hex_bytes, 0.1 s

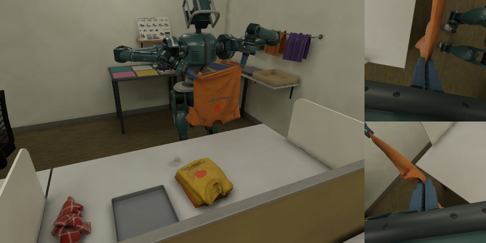R 78 354 1249, 86 51 -9, -24 24 -94, 3. L 366 312 1350, -21 97 -7, -36 -1 93, 4. Base. Camera 706, 0 46 89, 100 0 0

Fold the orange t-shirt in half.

76882B8617F67CF846F537E18038B68147DB7F6FFA800800800
